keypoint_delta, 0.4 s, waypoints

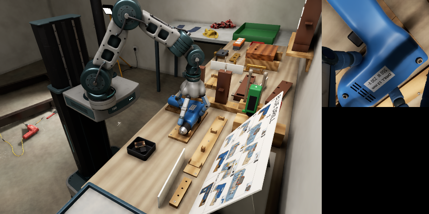R 123 560 817, 2 100 3, 87 0 -50, 68, tips 0 -42 157, 126 0 136, 0 45 157, -125 0 137. Base. Camera 624, -2 55 83, 100 3 0

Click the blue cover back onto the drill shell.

R499453501477501514526500485t500485500i499500501m500514500r500500500 B500500500
